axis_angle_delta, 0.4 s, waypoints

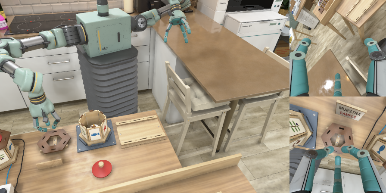R 441 -463 119, 0 0 -100, -50 -87 0, 24, tips 0 -20 147, 17 10 146, -17 10 146. L 356 308 338, 66 -23 -71, -49 -85 -18, 142, tips 0 82 147, 71 -41 147, -71 -41 147. Camera 1199 -444 808, -66 41 -63, 52 86 2

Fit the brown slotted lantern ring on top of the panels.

right position: -0.1 0.0 -2.6; gripper: 7.7; thumb: 0.0 -3.0 0.0; index: 2.6 1.5 0.0; middle: -2.6 1.5 0.0
left position: 0.0 0.0 0.0; rotation: -0.55 -0.09 0.83 0.1
